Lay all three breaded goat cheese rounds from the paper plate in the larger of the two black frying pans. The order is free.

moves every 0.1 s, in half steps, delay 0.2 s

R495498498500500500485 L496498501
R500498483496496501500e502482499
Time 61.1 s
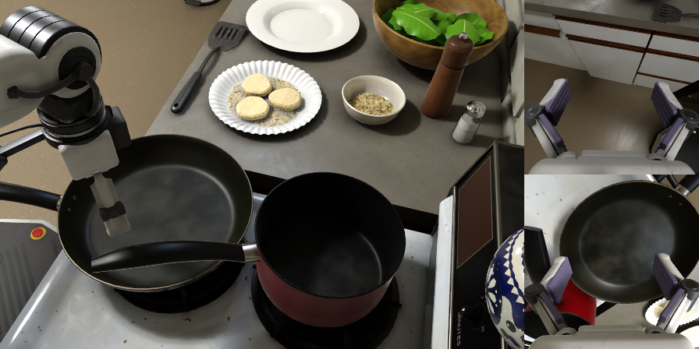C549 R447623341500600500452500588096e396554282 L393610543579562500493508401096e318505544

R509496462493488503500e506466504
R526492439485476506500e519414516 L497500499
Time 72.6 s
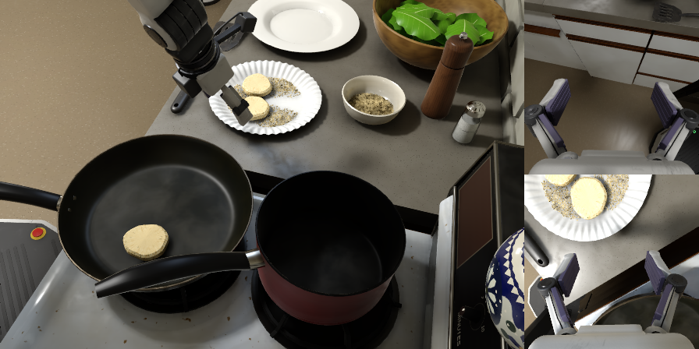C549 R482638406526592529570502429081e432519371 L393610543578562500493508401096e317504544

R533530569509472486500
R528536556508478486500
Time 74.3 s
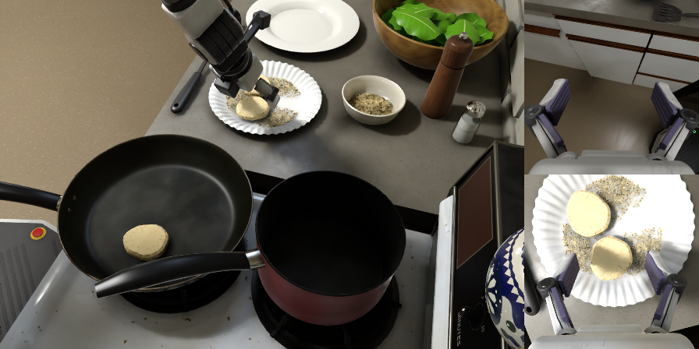C549 R492651427526587543586500449081e434539387 L393610543578562500493508401096e317504544

R501528502
R497516499
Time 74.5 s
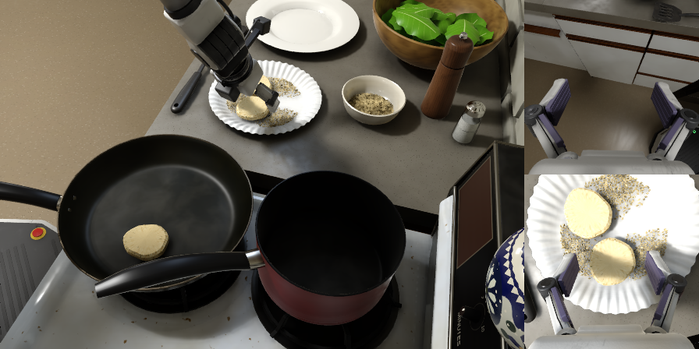C549 R492655428525587543586500449081e434543388 L393610543578562500493508401096e317504544

hold
hold
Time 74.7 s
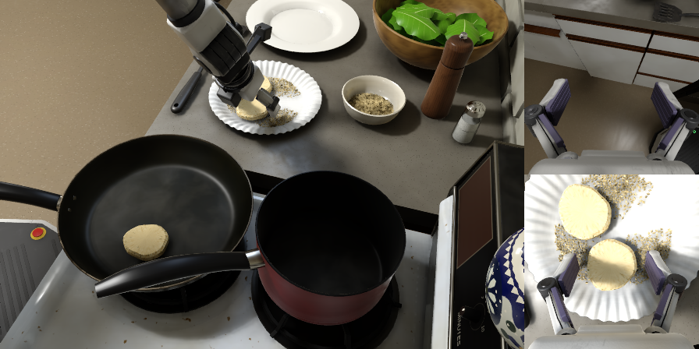C549 R493658429525587543586500449081e434546389 L393610543578562500493508401096e317504544

R495496498500500500477
R497498497
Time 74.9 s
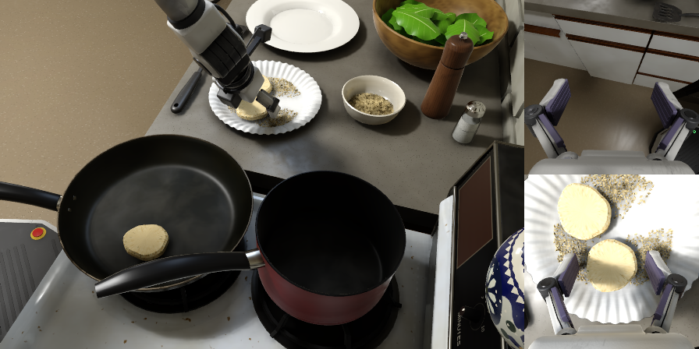C549 R493658429525587543586500449081e434547389 L393610543578562500493508401096e317504544

hold
hold
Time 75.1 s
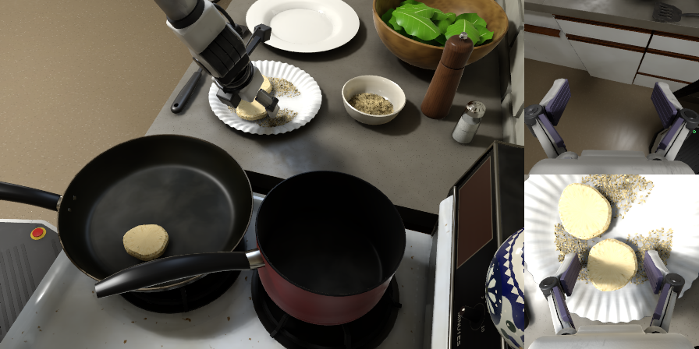C549 R493658429525587543586500449070e434547389 L393610543578562500493508401096e317504544

R497500497500500500497
hold
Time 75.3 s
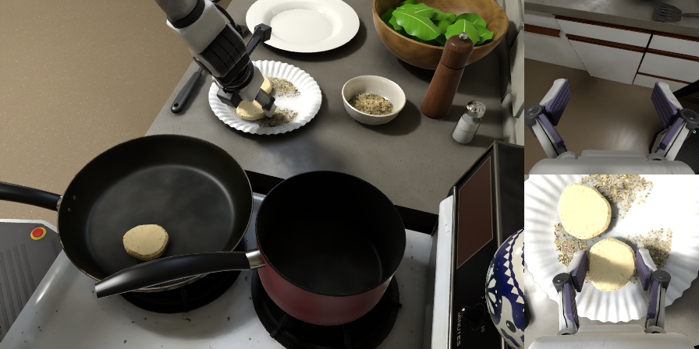C549 R493658428525587543586500449060e434547389 L393610543578562500493508401096e317504544

hold
hold
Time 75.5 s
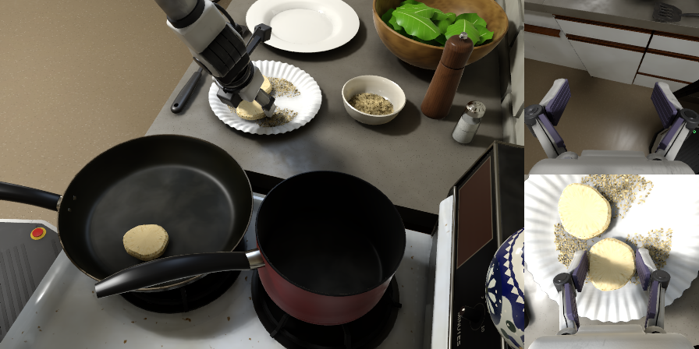C549 R493658428525587543586500449059e434547389 L393610543578562500493508401096e317504544

hold
R493478494
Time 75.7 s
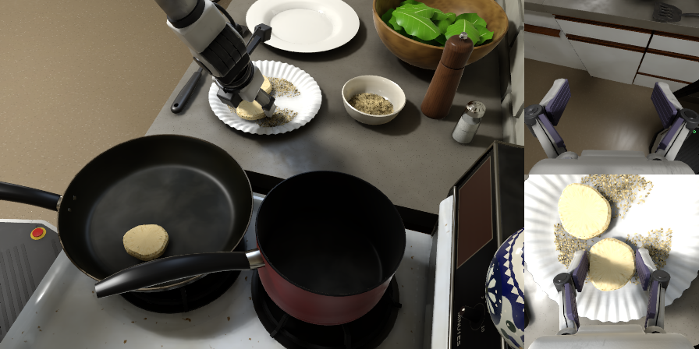C549 R493658428525587543586500449059e434547389 L393610543578562500493508401096e317504544

R492456484500504500500
R486436465499516503500
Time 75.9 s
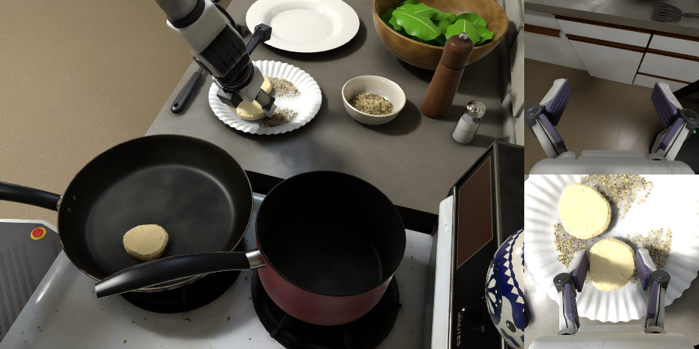C549 R493658428525587543586500449059e434547389 L393610543578562500493508401096e317504544

R479434446497528508500
R473436431495536510500
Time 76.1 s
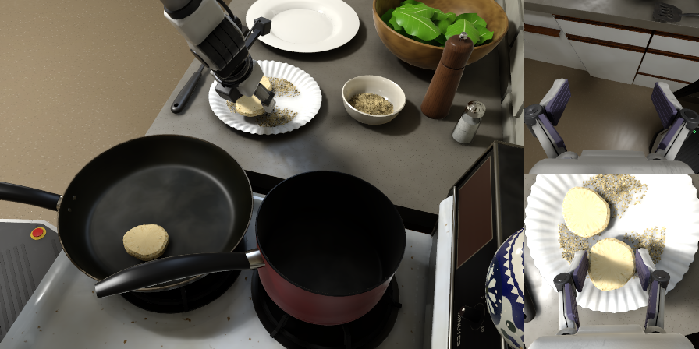C549 R492652427526587542585500447058e434542388 L394610543578562500493508401096e317504544

R472446423493538509500
R471458419493540509500
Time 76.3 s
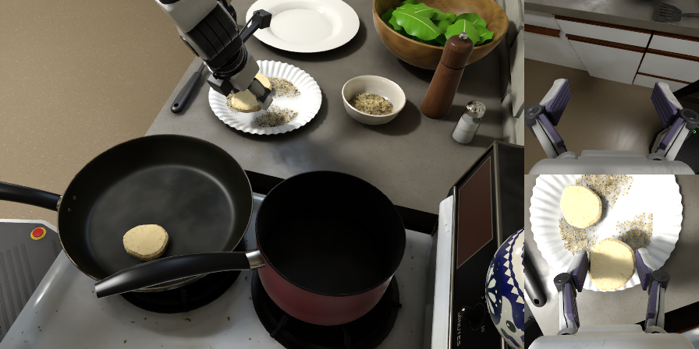C549 R490646421528588538578502438058e434534384 L393610543578562500493508401096e317504544

R468466418494540507500
R468474418496540506500
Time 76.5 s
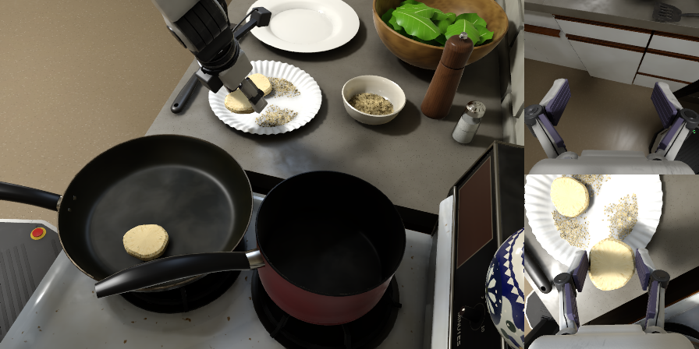C549 R488640413530590532569503428058e433526379 L393610543579562500493508401096e317504544

R466480419497542503500
R465486421499542503500
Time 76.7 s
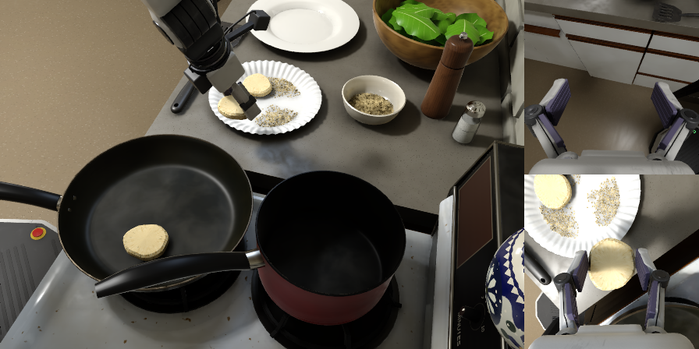C549 R486637405532591527558503419058e432520374 L393610543578562500493508401096e317504544

R465490421500542500500
R467494425504542499500
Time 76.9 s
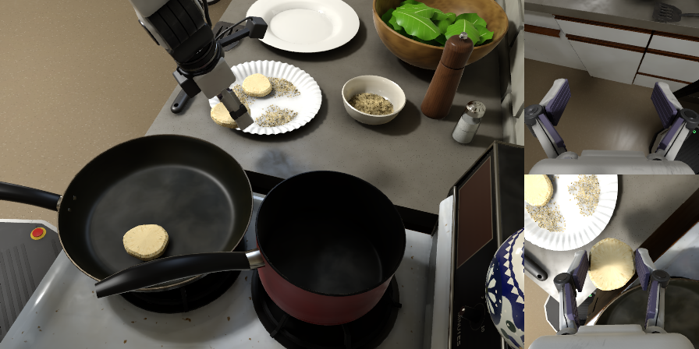C549 R484634397534592521546503411058e432516367 L393610543578562500493508401096e317504544

R470498428506542500500
R473502429506540500500
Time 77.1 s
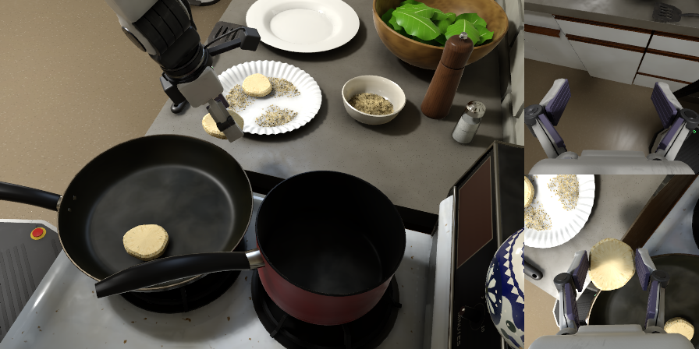C549 R481633389537591517533504406058e431514360 L393610543579562500493508401096e317504544

R474506428508540499500
R474512427504540499500
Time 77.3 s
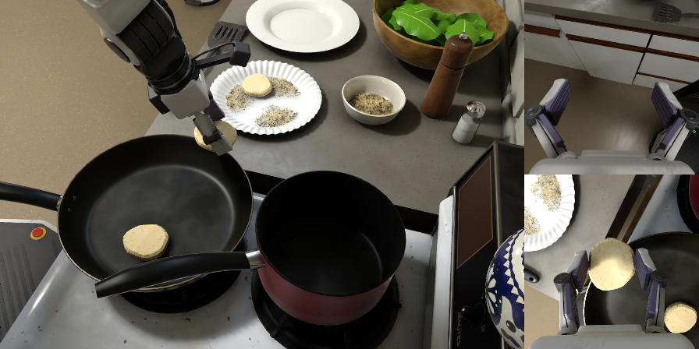C549 R479633382539591514519507402058e430513353 L393610543579562500493508401096e317505544

R474520422497540499500
R473536420489536500500
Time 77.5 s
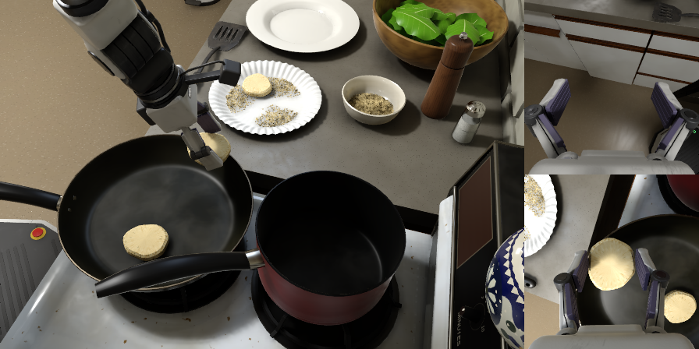C549 R476634375542590512506510401058e429514345 L393610543579562500493508401096e317505544

R474552422483530500500
R479560441485520499500
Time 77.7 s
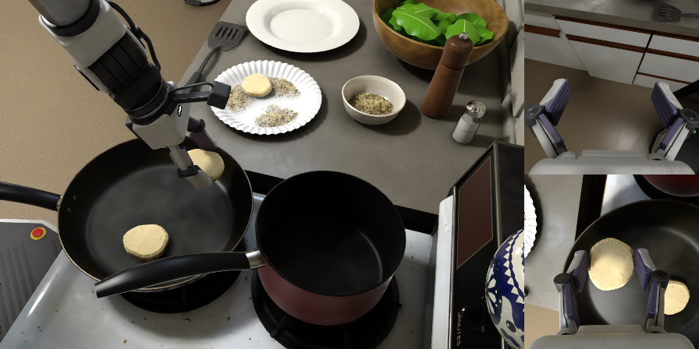C549 R474636367543590505492509401058e429516338 L393610543579562500493508401096e317505544

R485562461489512498500
R491548482
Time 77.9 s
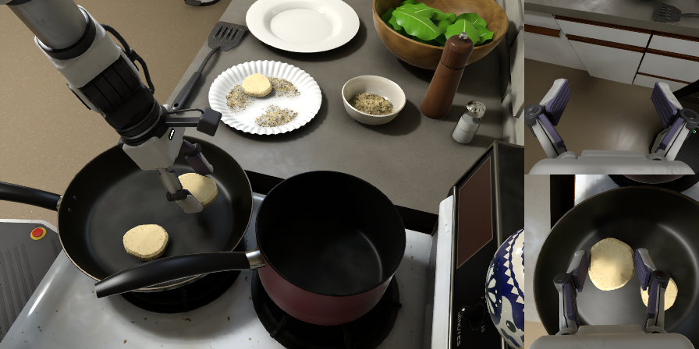C549 R472642359543590496483503402058e430519336 L393610542578562500493508401096e317505544

R495532491497502499500
R495514498
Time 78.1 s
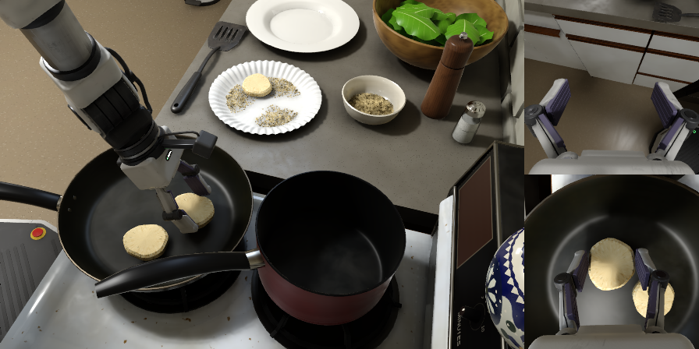C549 R471649356543590492480501402058e432524337 L394610543578562500493508401096e318504544

hold
hold
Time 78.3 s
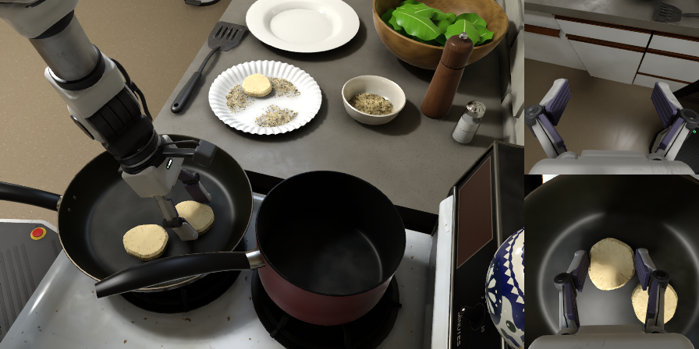C549 R471651356543590491479500402058e433527339 L394610543578562500493508401096e318504543

hold
hold
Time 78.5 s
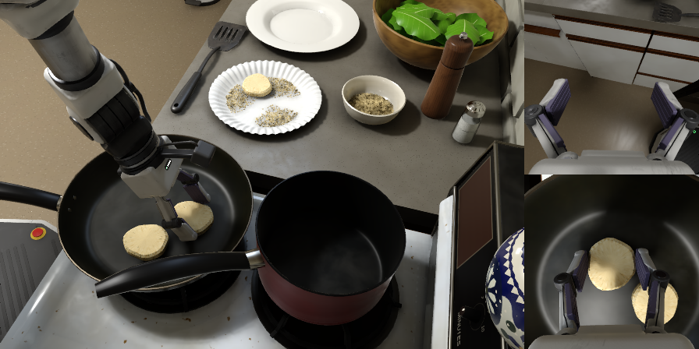C549 R470651356544590491479500402058e433528340 L393610543578562500493508401096e317504544

R499500498501500502514
hold
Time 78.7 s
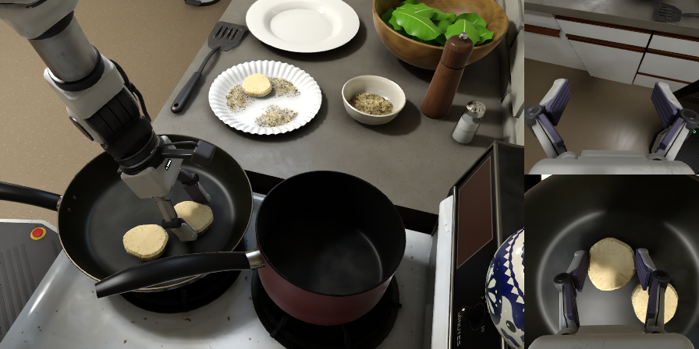C549 R470651356543590491479500402058e433528340 L393610543578562500493508401096e317504544

hold
hold
